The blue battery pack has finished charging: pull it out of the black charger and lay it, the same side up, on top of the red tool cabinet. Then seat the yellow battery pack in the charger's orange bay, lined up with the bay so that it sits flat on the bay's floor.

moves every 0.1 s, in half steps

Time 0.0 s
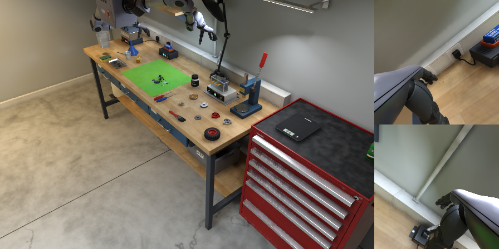C539 R528713768500600500580500560096t515488623i526605624m505606625r484606622l460602603e486614691 L391759917500600500420500440096t515512623i526395624m505394625r484394622l460398603e305707854

hold
B498500495
B493499481
B487498462
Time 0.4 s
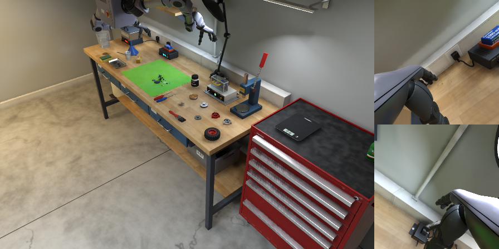C539 R527712765500600500581500559096t515488623i526605624m505606625r484606622l460602603e483614689 L393759916500600500419500441096t515512623i526395624m505394625r484394622l460398603e306707855

B482497445
B478497436
B477498434
B478498438
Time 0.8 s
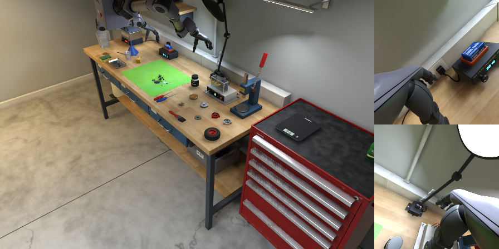C539 R517713732500600500590500544096t515488623i526605624m505606625r484606622l460602603e461615665 L411759904500600500410500456096t515512623i526395624m505394625r484394622l460398603e315707859

B482498448
B488498464
B495499483
hold
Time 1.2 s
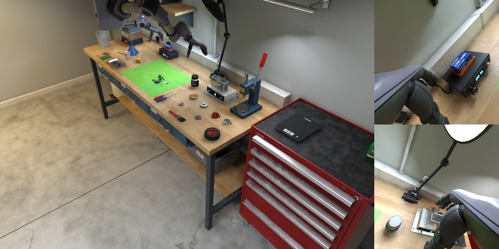C539 R508713712500600500594500534096t515488623i526605624m505606625r484606622l460602603e445615652 L421759895500600500406500466096t515512623i526395624m505394625r484394622l460398603e321707861

hold
hold
hold
hold
L508490493500492500500t500499500i500501500m500501500r500501500l500501501
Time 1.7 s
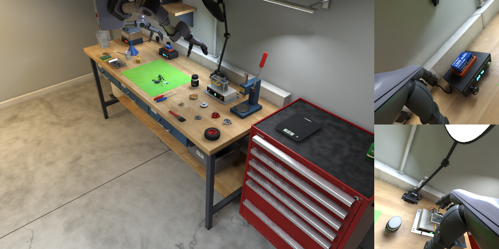C539 R508713713500600500594500534096t515488623i526605624m505606625r484606622l460602603e445614652 L421759896500600500406500466096t515512623i526395624m505394625r484394622l460398603e321707861

L519480487500482500500t500496501i500504501m500505500r500505500l501503502
L533468478500474500500t500492501i499507501m500508500r501508500l501506503
L542462471500470500500t500490501i499510501m500510500r501510500l502507504
L563466458500470500500t500489500i499511500m500511500r501510500l502508504
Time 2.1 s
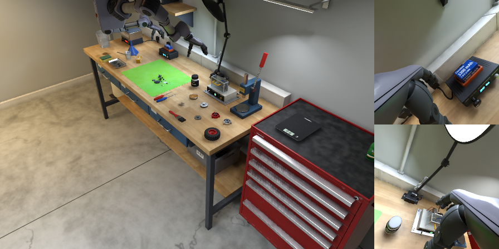C539 R508713713500600500594500534096t515488623i526605624m505606625r484606622l460602603e445614652 L426754893500600500411500454091t515506624i525401626m505400625r484400622l461403606e329714853

L579482445500476500500t500489500i499510500m500511500r501511500l502508503
L588502438t500495501i500501500m500501500r500505500l501504502
L582518441500496502500t501479499i499510500m500506499r500505500l501504501
L565526454t500497500i500502500m500502500r500501500l500501500
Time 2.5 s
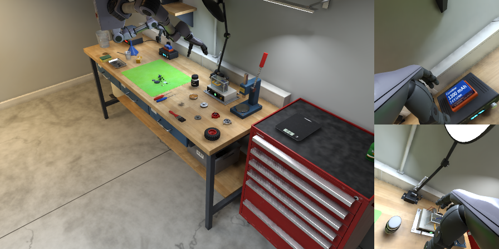C539 R508713713500600500594500534096t515488623i526605624m505606625r484606622l460602603e445614652 L443752881500600500419500442067t515492625i524411626m505409625r485411622l463412609e353723831

L546522467i500503499m500504500r500502500
L523514484
Lm500501500r500501500
Lr500501500
